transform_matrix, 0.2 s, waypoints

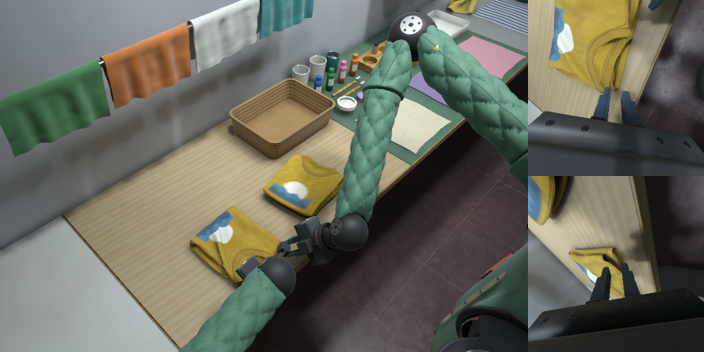R 575 66 48, 64 21 -74, -77 17 -61, 20. L 570 212 48, 49 -15 -86, -87 -9 -48, 20. Base. Camera 144 620 1027, 48 -51 -71, -71 -70 2
right matrix: 0.005 -0.771 0.636 0.575 -0.964 0.166 0.208 0.066 -0.266 -0.614 -0.743 0.048; gripper: 0.020
left matrix: 0.002 -0.871 0.491 0.570 -0.985 -0.086 -0.148 0.212 0.171 -0.484 -0.858 0.048; gripper: 0.020
base: 0.000 0.000 0.000

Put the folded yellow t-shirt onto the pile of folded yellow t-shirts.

right matrix: 0.004 -0.850 0.527 0.564 -0.965 0.134 0.224 0.056 -0.261 -0.510 -0.820 0.060; gripper: 0.026
left matrix: 0.001 -0.935 0.354 0.560 -0.985 -0.062 -0.159 0.221 0.171 -0.349 -0.921 0.060; gripper: 0.026
